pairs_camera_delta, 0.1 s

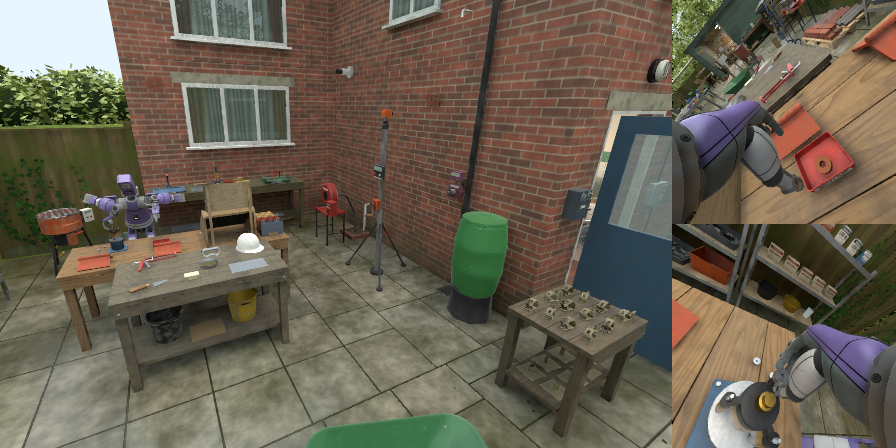R -2161 43 3119, -1 94 34, -98 5 -17, 20, tips 14 29 124, 24 63 125, 6 64 125, -10 40 60. L -1789 -37 3271, 9 93 35, -43 -28 86, 49, tips 15 -3 124, 15 -90 125, 6 -44 74, -10 -40 66. Base. Camera 2097, 1 -94 -34

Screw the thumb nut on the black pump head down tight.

R: position x=-1 y=+0 z=+0 rotation rx=+0.2 ry=-15.0 rz=-5.4 grip=+2 thumb thumb_x=+0 thumb_y=-2 thumb_z=+0 index index_x=+0 index_y=+2 index_z=+0 middle middle_x=+0 middle_y=+1 middle_z=+0 ring ring_x=+0 ring_y=+0 ring_z=+1 | L: position x=-1 y=+0 z=+0 thumb thumb_x=+0 thumb_y=+0 thumb_z=+0 index index_x=+0 index_y=+0 index_z=+0 middle middle_x=+0 middle_y=+0 middle_z=+0 ring ring_x=+0 ring_y=+0 ring_z=+0 | base forward=+0 left=+0 turn_left=+0.0
